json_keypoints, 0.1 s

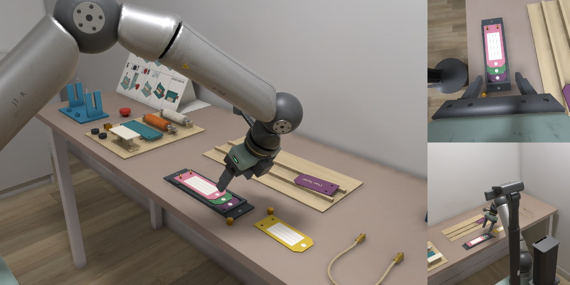R 591 -130 875, 1 52 -85, 100 -3 0, 73. Base. Camera 41 -652 1315, 62 67 -42, 73 -68 0
{"arm": {"points": [589.4, -192.4, 977.8, 544.5, -128.6, 875.4, 637.6, -131.6, 875.1]}, "base": [0.0, 0.0, 0.000]}

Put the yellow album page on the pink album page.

{"arm": {"points": [590.9, -208.9, 984.1, 545.7, -159.2, 874.3, 638.8, -163.0, 873.7]}, "base": [-0.2, 0.0, 0.000]}
